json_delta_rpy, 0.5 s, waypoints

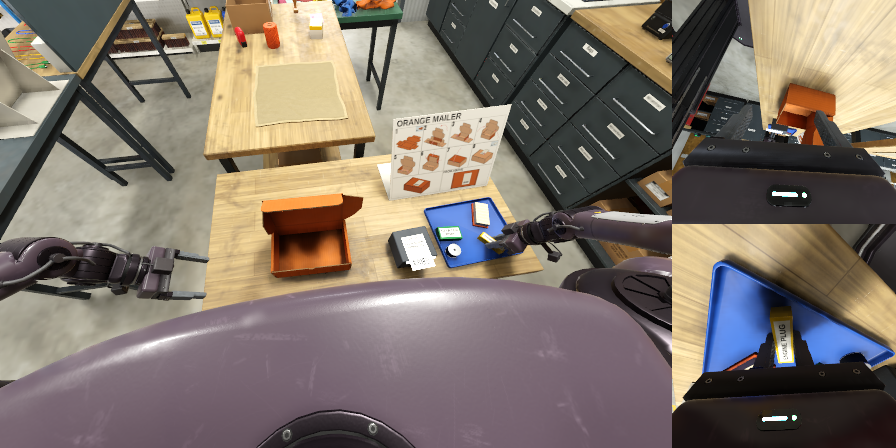R 333 -607 21, 22 16 -96, -59 81 0, 24. L 311 319 173, -3 -67 -74, 99 9 -12, 90. Base. Head -9 63. Camera 116 -10 764, 45 -7 -89, -15 -99 0

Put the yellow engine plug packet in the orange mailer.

{"right": {"position": {"x": 0.0, "y": -1.2, "z": 30.7}, "grip": 0.10}, "left": {"position": {"x": -0.1, "y": 0.0, "z": 0.0}, "rotation": {"roll": -0.1, "pitch": 0.0, "yaw": 0.0}}, "base": {"forward": 0.0, "left": 0.1, "turn_left": 0.0}}
